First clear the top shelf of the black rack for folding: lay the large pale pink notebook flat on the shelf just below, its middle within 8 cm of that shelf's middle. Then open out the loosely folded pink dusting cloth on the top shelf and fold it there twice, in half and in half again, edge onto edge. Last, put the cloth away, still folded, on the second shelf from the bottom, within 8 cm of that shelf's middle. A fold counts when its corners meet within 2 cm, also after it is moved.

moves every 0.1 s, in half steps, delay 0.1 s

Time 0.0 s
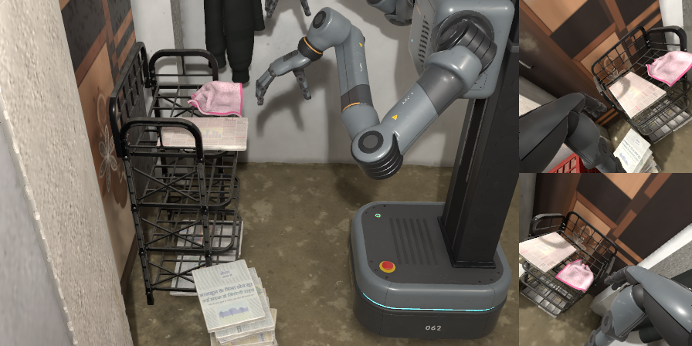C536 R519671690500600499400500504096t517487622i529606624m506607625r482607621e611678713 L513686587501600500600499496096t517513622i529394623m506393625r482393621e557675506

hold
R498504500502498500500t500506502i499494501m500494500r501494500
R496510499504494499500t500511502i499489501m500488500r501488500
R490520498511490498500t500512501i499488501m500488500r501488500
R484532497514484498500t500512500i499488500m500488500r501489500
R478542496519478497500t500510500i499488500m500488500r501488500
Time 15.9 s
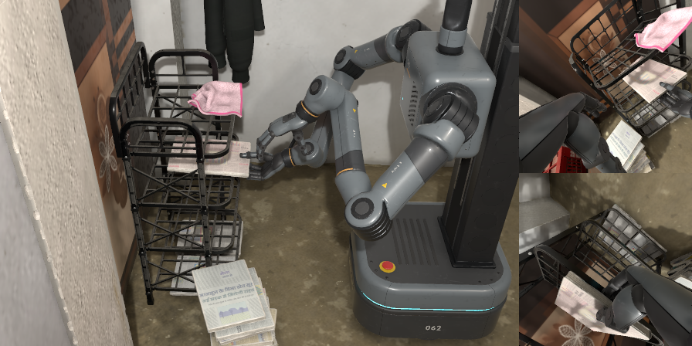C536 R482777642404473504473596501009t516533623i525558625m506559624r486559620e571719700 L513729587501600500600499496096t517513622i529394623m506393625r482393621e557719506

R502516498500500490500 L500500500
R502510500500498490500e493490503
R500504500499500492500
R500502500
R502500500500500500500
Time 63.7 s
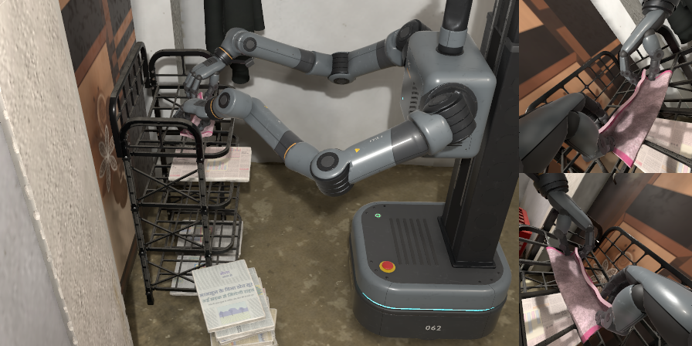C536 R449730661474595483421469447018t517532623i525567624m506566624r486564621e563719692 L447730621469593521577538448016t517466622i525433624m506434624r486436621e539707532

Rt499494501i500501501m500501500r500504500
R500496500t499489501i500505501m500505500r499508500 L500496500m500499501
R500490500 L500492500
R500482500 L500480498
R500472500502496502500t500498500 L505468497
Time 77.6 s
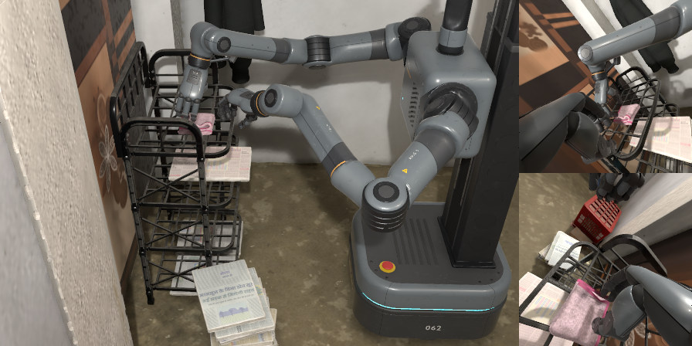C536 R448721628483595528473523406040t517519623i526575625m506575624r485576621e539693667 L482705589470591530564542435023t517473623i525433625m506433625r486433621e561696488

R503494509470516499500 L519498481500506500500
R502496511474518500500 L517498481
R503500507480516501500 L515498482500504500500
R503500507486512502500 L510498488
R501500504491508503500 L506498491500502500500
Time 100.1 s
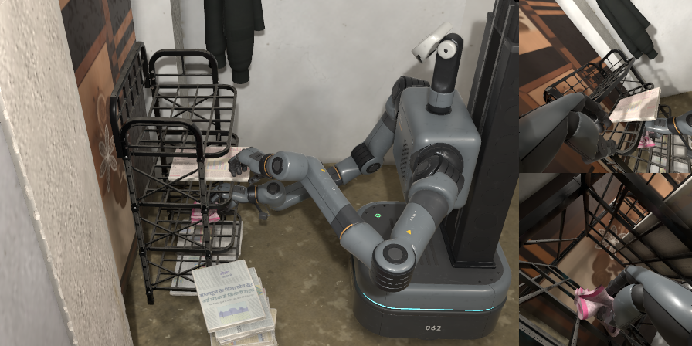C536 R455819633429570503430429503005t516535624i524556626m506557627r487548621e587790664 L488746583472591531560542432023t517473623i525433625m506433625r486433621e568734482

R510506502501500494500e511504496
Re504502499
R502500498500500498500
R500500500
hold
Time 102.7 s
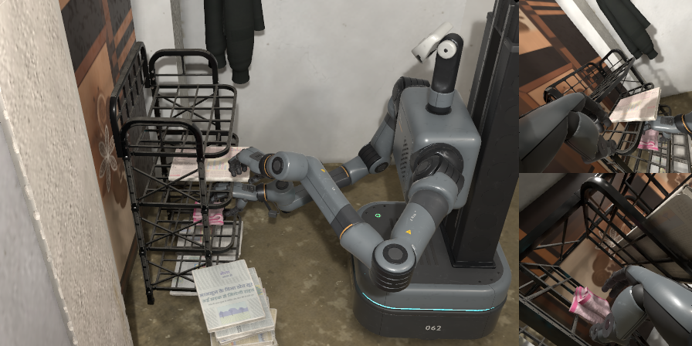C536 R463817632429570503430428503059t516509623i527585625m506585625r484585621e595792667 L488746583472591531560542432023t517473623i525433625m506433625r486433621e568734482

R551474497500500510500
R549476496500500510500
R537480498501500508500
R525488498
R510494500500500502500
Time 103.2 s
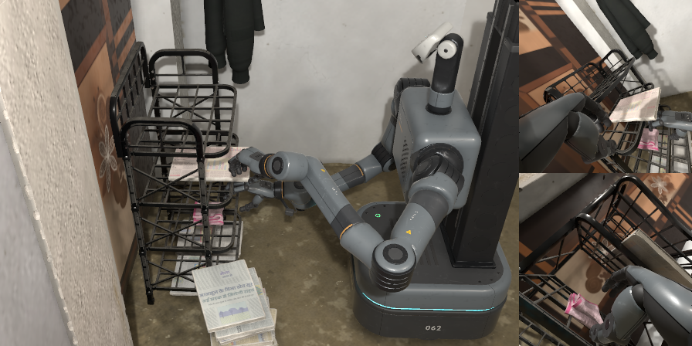C536 R476810632423564503437423502060t516509623i527585625m506585625r484585621e606793672 L488746583472591531560542432023t517473623i525433625m506433625r486433621e568734482

hold
R500500500
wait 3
Rt505502501i500503500
Rt531519500i502515498m500511501r500504500
Rt552542487i504539488m500535498r499516500
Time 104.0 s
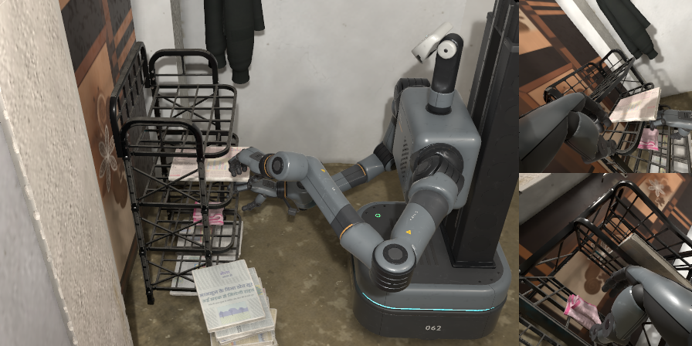C536 R477810632422563503437422503060t517509623i527586625m506585625r484585621e608793672 L488746583472591531560542432023t517473623i525433625m506433625r486433621e568734482

Rt549563469i505548478m500549490r496542489
Rt518571456i504538476m500547481r495548481
Rt490555463m500533480r496537478
Rt484530480i501507492m500515488
Rt494507496i500499501m500504497r499506494
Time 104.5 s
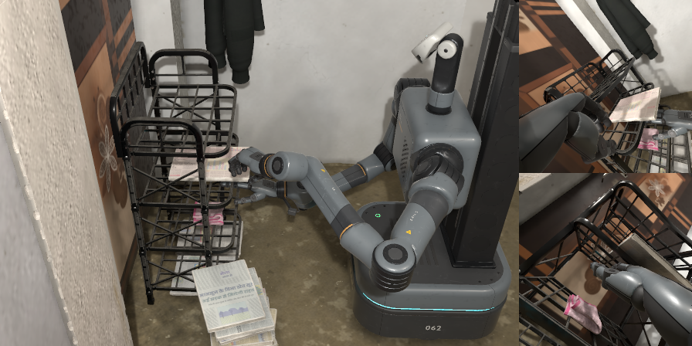C536 R477810632422563503437422503035t572590582i533639600m506645609r479636605e608793672 L488746583472591531560542432023t517473623i525433625m506433625r486433621e568734482

Rt497493506i497477519m500480513r501493506
Rt491479512i494445530m500434519r505454521
Rt479467510i492417521m500404488r508412503
Rt468458501i493432507m500422459r507413464
Rt471464494i497462497m500462453r504449448
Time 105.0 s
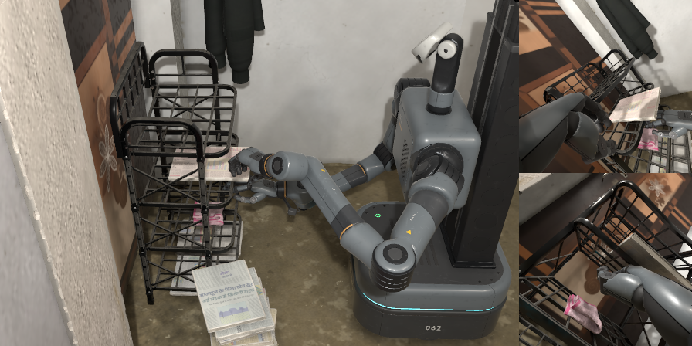C536 R477810632422563503437422503000t554581587i527589628m506582622r483592619e608793672 L488746583472591531560542432023t517473623i525433625m506433625r486433621e568734482

Rt482480494r501486464
Rt489490493i500498499
Rt491495495i501506502r500499497
R495500503t492496496
R489500506t492496496i501510504r500500499
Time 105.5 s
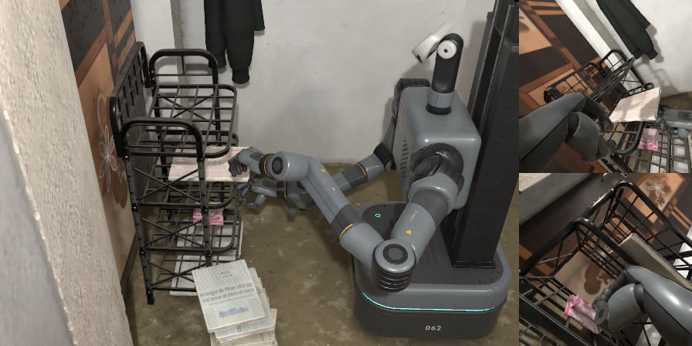C536 R477810632422563503437422503000t535548587i523537619m506544575r487540568e608793672 L488746583472591531560542432023t517473623i525433625m506433625r486433621e568734482

R475500514t492496495
R460500520500500502500t492496496i501512506
R447500525t492496495i501513506
R438500530t493495496
R436502530500500502500t493495495i501510504
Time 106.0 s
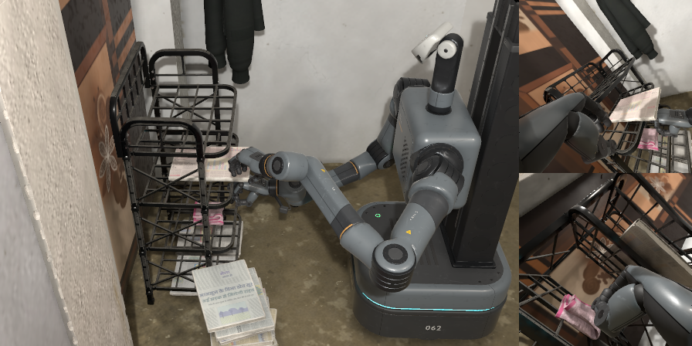C536 R469810636422562503438422503000t535547586i523536619m506544575r487540567e600791674 L488746583472591531560542432023t517473623i525433625m506433625r486433621e568734482

R439506526t493495496i501513506
R446510521t496498497i501506503
R455510517t498500498
R467510513t498501498
R476506508t497501499i500499499
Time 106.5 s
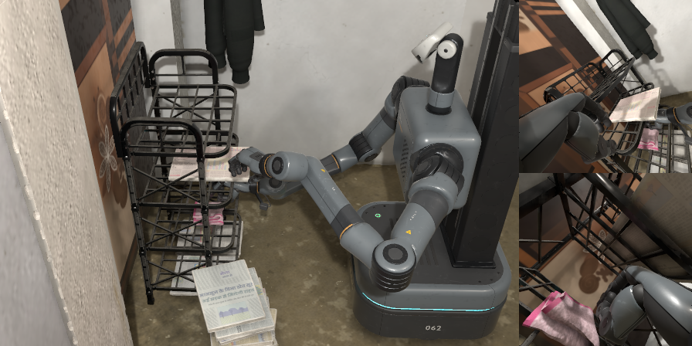C536 R453812642421561503439421503000t527542581i524549625m506544575r487540567e585786676 L488746583472591531560542432023t517473623i525433625m506433625r486433621e568734482

R487504504
Rt498501499i500499500
hold
hold
R500502500501500496500t500501500i500499500
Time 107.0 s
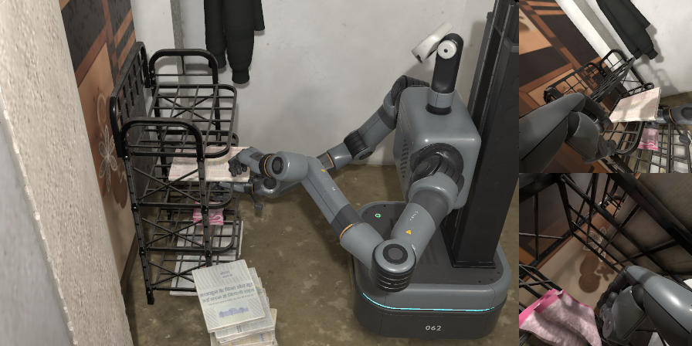C536 R450813643421562503438421503000t524543581i524548624m506544575r487540567e582784677 L488746583472591531560542432023t517473623i525433625m506433625r486433621e568734482

R498502500500500490500
R498504500499500484500
R498508500498500477500
R496510499498500473500
R496512497500500476500
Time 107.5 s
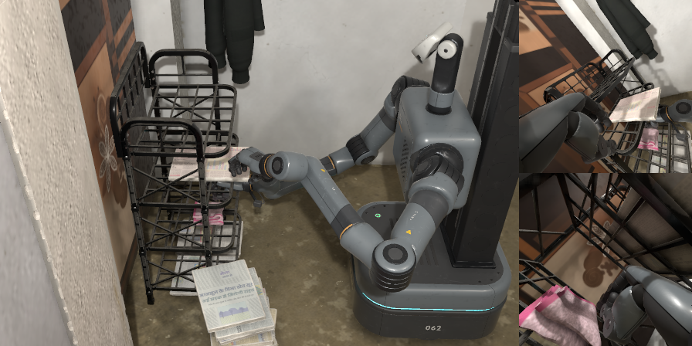C536 R450814643429570503430429503000t524544581i524548624m506544575r487540567e584787671 L488746583472591531560542432023t517473623i525433625m506433625r486433621e568734482

R498514498501500482500
R500512500500502488500
R500510500
R500506500
hold
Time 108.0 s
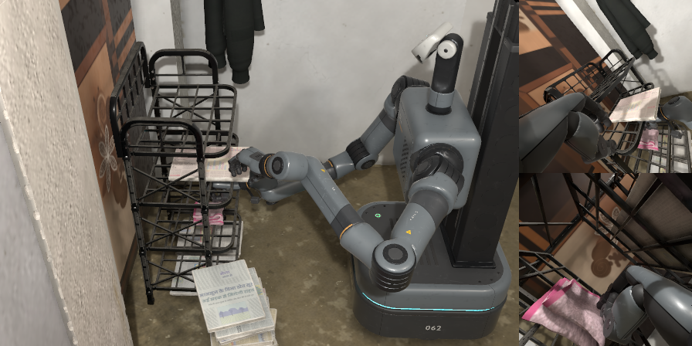C536 R450818643440580502420440503000t524544581i524548624m506544575r487540567e582787667 L488746583472591531560542432023t517473623i525433625m506433625r486433621e568734482

R500500500
hold
R500500500
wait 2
R500500498
R499500496
R499500494
R499500492
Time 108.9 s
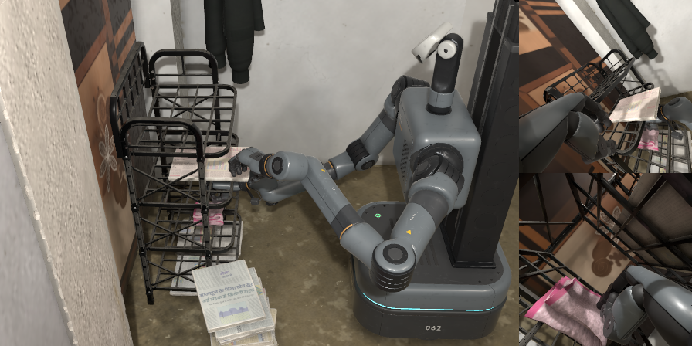C536 R450818642440580502420440504000t524544581i524548624m506544575r487540567e582788666 L488746583472591531560542432023t517473623i525433625m506433625r486433621e568734482

R500500490
R499500492
R499500494
R499500496
R499500496
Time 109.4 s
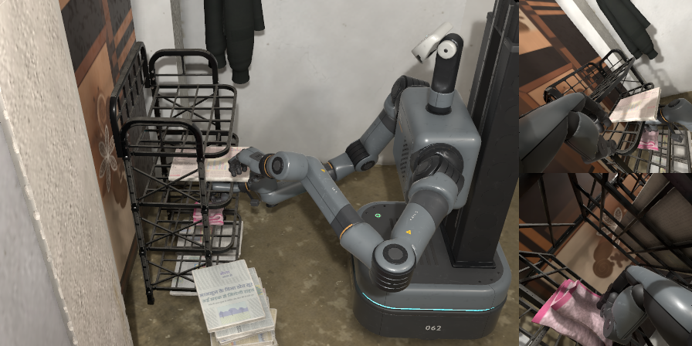C536 R449818640440580502420440504000t524544581i524548624m506544575r487540567e582788665 L488746583472591531560542432023t517473623i525433625m506433625r486433621e568734482

hold
hold
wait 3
R502500500
hold
hold
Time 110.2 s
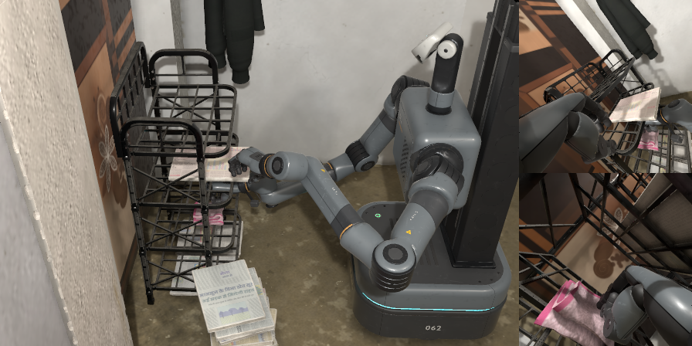C536 R450818640440580502420440504000t524544581i524548624m506544575r487540567e582788665 L488746583472591531560542432023t517473623i525433625m506433625r486433621e568734482

hold
R502496500502500502500
R507494497501500506500e507502505
R514488492500498512500e514504511
R521482485501498516500e523506510
R530478477501500520500e529510507
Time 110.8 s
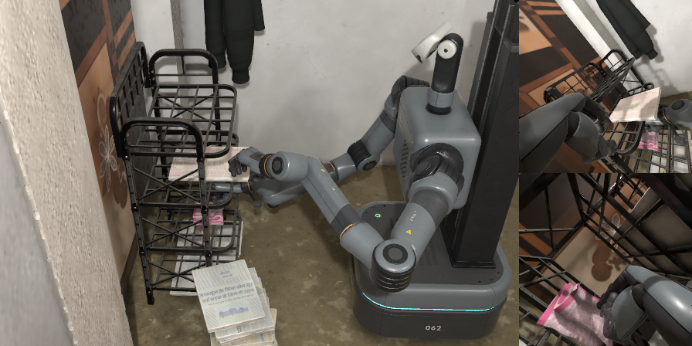C536 R451816639435576503424435503000t524544581i524548624m506544575r487540567e584788666 L488746583472591531560542432023t517473623i525433625m506433625r486433621e568733482

R538476468501500520500
R545478463501500516500
R549480464500500512500
R548484468501500508500
R541488474
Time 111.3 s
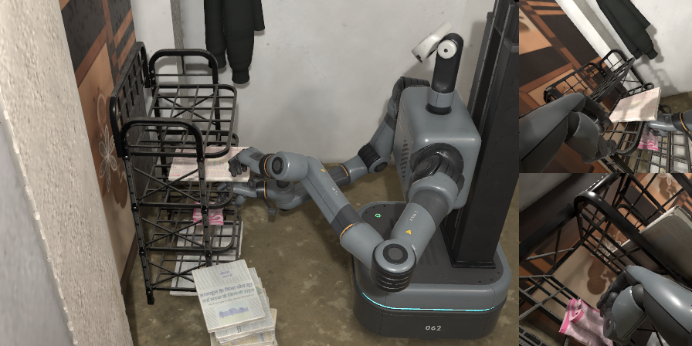C536 R463810630424565503435424503000t524544581i524548624m506544575r487540567e593791667 L488746583472591531560542432023t517473623i525433625m506433625r486433621e568733482

R529494483500498502500
R520496491
R511500498
hold
R500500500
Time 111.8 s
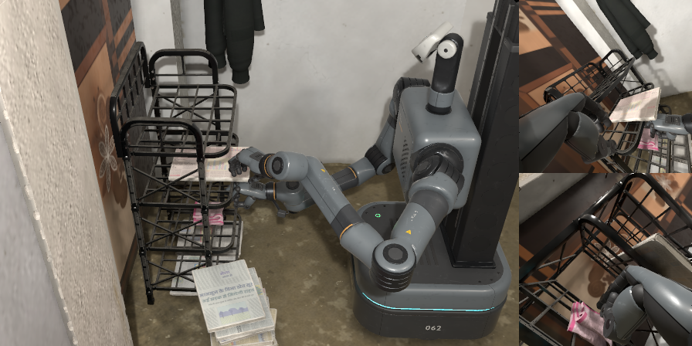C536 R469809627424564503436423502000t524544581i524548624m506544575r487540567e599793667 L488746583472591531560542432023t517473623i525433625m506433625r486433621e568733482

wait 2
Rt499501507i501508502m500500504r500500501
Rt498492528i502523505m500502520r500499513
Rt495468541i504543503m500522541r500508537
Rt495450533i505549498m500555543r497544552
Rt496452514m500553527r495561540
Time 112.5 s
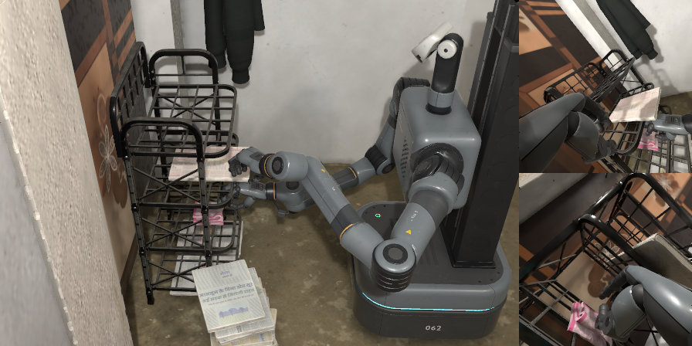C536 R469809627424564503436424502023t520527617i526579629m506554608r487542594e599793667 L488746583472591531560542432023t517473623i525433625m506433625r486433621e568733482

Rt498473500i502519495m500536507r496551516
Rt499488497m500518499
Rr499513497
Rm500505500
Rt500499500
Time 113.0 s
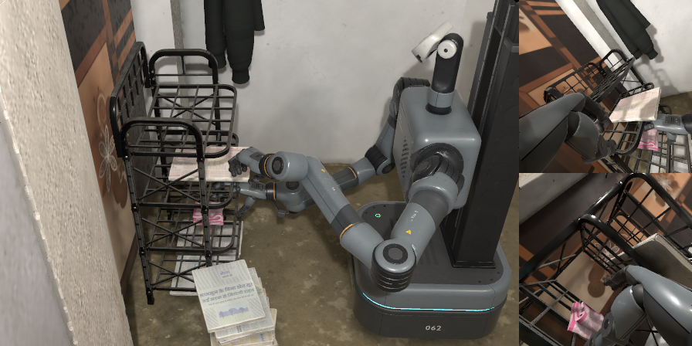C536 R469809627424564503436424502096t517488622i529603625m506606624r482604622e599793667 L488746583472591531560542432023t517473623i525433625m506433625r486433621e568733482

hold
hold
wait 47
Rt500505502i500499501m500499500r500498500
R498502500t500514502i499493501m500493500r501493500
R498504500t500518502i499489501m500488500r501488500
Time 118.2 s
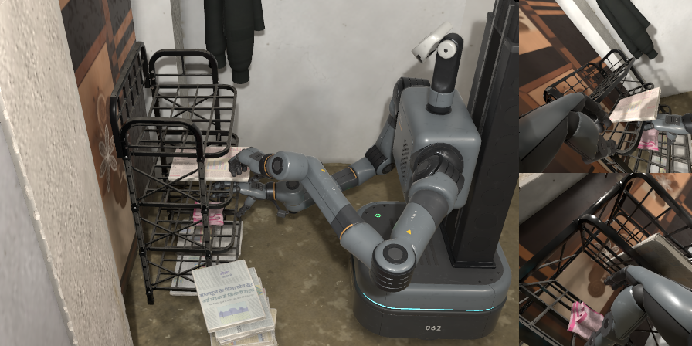C536 R469809627424564503436424502096t517488622i529605624m506607625r482606621e599793667 L488746583472591531560542432023t517473623i525433625m506433625r486433621e568733482

R498504500500500498500t500513500i499488500m500488500r501488500
R496504501501500496500t500510500i499490500m500488500r501488500
R494504501t500510500i499490500m500488500r501488500
R494504499499500496500t500514500i499489500m500488500r501488500
R496506499t500512500i499489500m500488500r501488500e491498503
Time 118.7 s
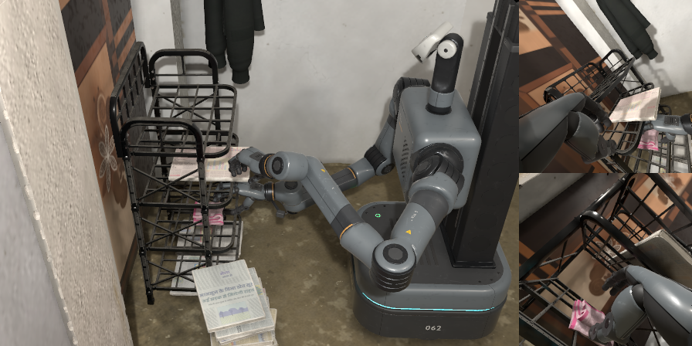C536 R468810627425566503434425502062t517509624i527587625m506589625r484588621e599793666 L488746583472591531560542432023t517473623i525433625m506433625r486433621e568733482

R496506499501500496500t500510500i499489500m500488500r501488500e490496512
R496506501t500497500i500496500m500495500r501494500e488496512
R496506501501502496500t500507498i500494499m500497499r501494500e491498503
R496506501499502496500t500501500i500497500m500498500r500498500e494498497
R496504499t500503500i500496500m500495500r500497500e497500495
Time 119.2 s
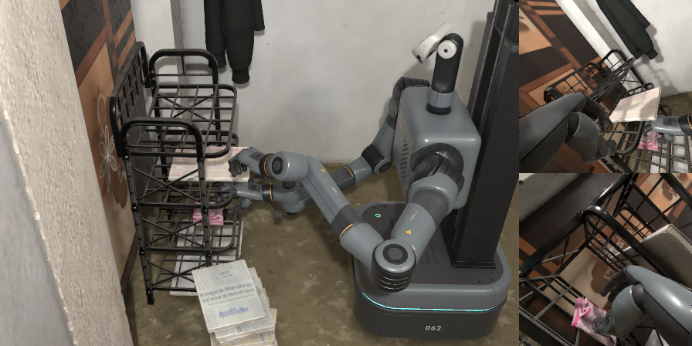C536 R466812627427568503432427502038t517520624i526574625m506575625r485573621e596792667 L488746583472591531560542432023t517473623i525433625m506433625r486433621e568734482

R496504501498500498500t500507499i500495499m500497500
R496506501501500496500t502521494i499487497m500493498
R494506499501500496500t500502500i500498500m500499500
R494506499t499493501i500504501
R496506501499500496500t499488503
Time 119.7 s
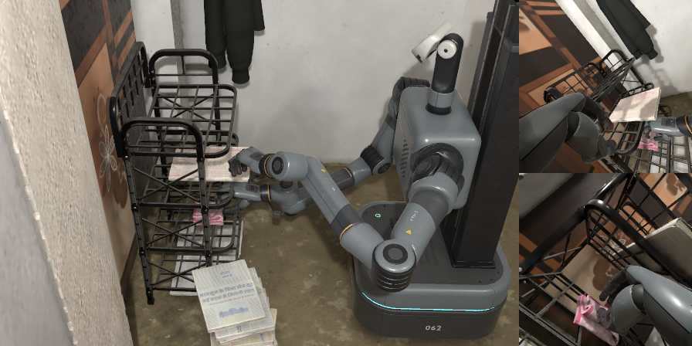C536 R465813627429571503429429503014t518535621i525563623m506568623r485570621e595792666 L488746583472591531560542432023t517473623i525433625m506433625r486433621e568734482

R496506501
R496504499501500496500
R496506499
R496504499500500498500
R496506501499500496500
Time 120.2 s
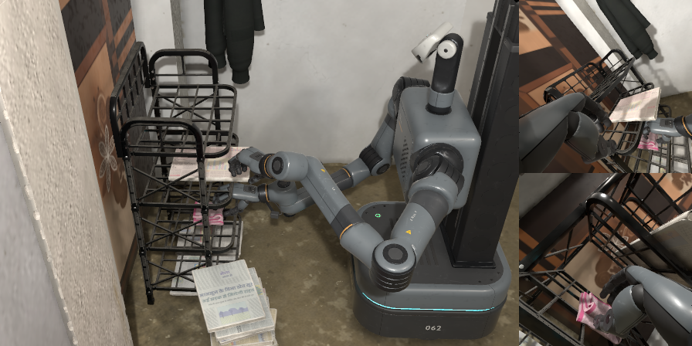C536 R464815627431573503427431503030t517523624i526570625m506570624r485570621e594792665 L488746583472591531560542432023t517473623i525433625m506433625r486433621e568734482

R496504501
Re493498507
R498502500
hold
hold
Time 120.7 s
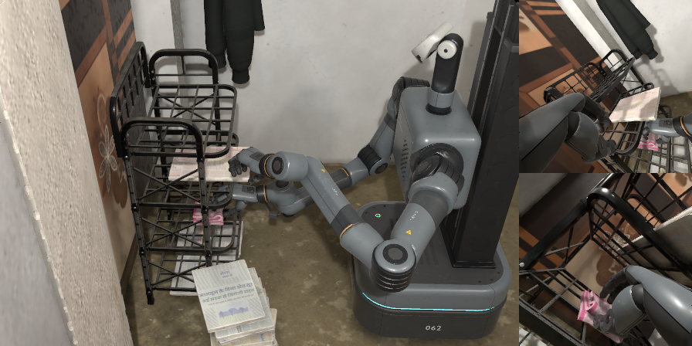C536 R463816627433574503426433503030t517523624i526570625m506570624r485570621e593791665 L488746583472591531560542432023t517473623i525433625m506433625r486433621e568734482

hold
R500502500t500506500i500496500m500495500r500495500
R498504502
R496506501t500506500i500495500m500495500r500495500
R494506501t500505500i500495500m500495500r500495500
R496506499t500505500i500495500m500495500r500495500
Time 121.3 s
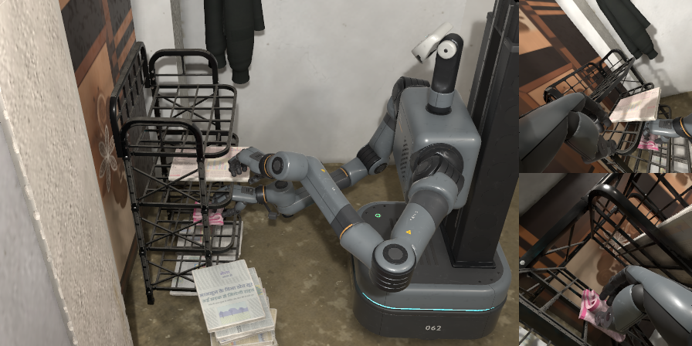C536 R463817627433574503426433503019t517530624i525565625m506565625r486565621e592791665 L488746583472591531560542432023t517473623i525433625m506433625r486433621e568734482

R496506499t500505500i500495500m500495500r500495500
R496504499t500505500i500495500m500495500r500495500
R496504501t500505500i500495500m500495500r500495500
R498504502t500505500i500495500m500495500r500495500
R498504502t500506500i499495500m500495500r500495500
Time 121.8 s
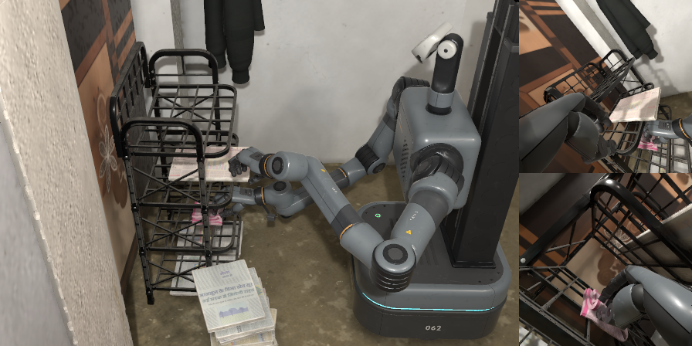C536 R461819627433574503426433503004t517536624i524558625m506557625r487557621e591791665 L488746583472591531560542432023t517473623i525433625m506433625r486433621e568734482

Rt500506500i499494500m500495500r500495500
Rt500508499i499493499m500494499r500495500
Rt500504499i499492498m500493499r500495500
Rt501513496i499492497m500496498r500496500
Rt503528490i499484494m500492496
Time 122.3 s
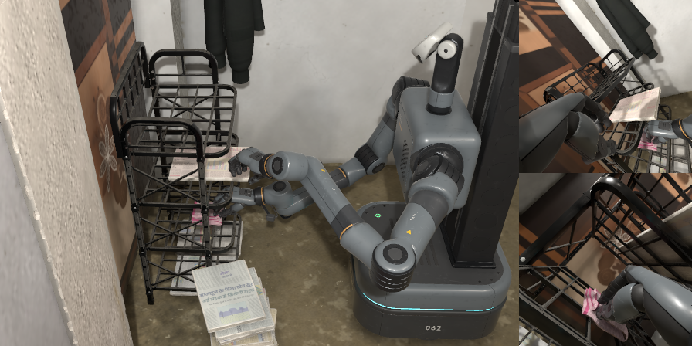C536 R461819627433574503426433503000t516536625i524554626m506552626r487550621e590791665 L488746583472591531560542432023t517473623i525433625m506433625r486433621e568734482

Rt506541481i498478490m500489493
Rt506543477i498475488m500487492
Rm500487493
hold
Rt507541478
hold
R500498500
R502494500
R502492498
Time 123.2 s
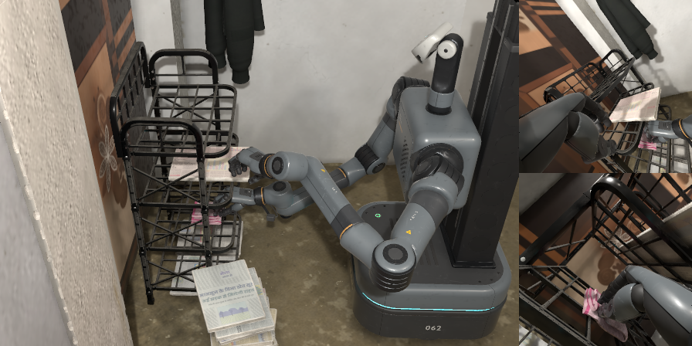C536 R461819627433574503426433503000t516540625i524553626m506553626r487548621e590791665 L488746583472591531560542432023t517473623i525433625m506433625r486433621e568734482

R502490498
R504490501
R504492501
hold
R500498500
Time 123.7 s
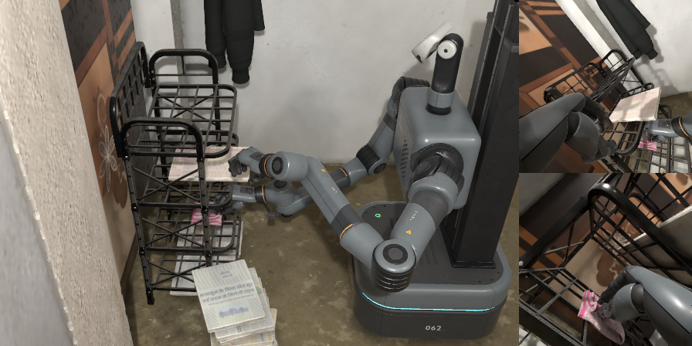C536 R462816627433574503426433503000t516540625i524553626m506553626r487548621e592791665 L488746583472591531560542432023t517473623i525433625m506433625r486433621e568734482

hold
hold
R498498498500496500500
R498498498500494500500
R499498496500492500500
R499500494500490500500
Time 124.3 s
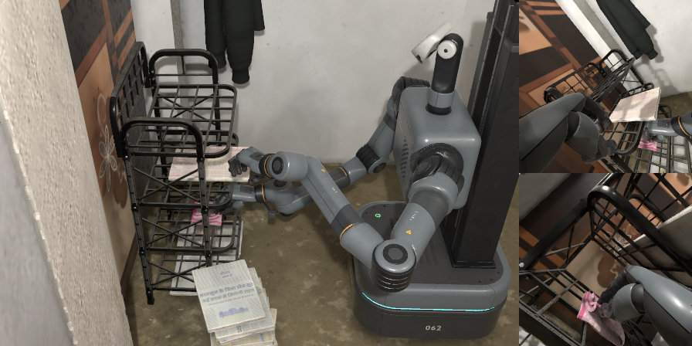C536 R462816627433574501426433501000t516540625i524553626m506553626r487548621e592791666 L488746583472591531560542432023t517473623i525433625m506433625r486433621e568734482

R499500496500492500500
R498500498500494500500
R500498500500496500500
hold
hold
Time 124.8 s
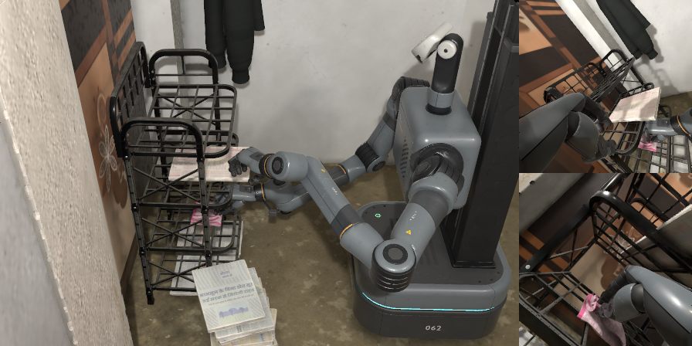C536 R462816626433574497426433497000t516540625i524553626m506553626r487548621e591791668 L488746583472591531560542432023t517473623i525433625m506433625r486433621e568734482

hold
R500502498
R500504498
R500506498
R500508500
R500508500
R498506500
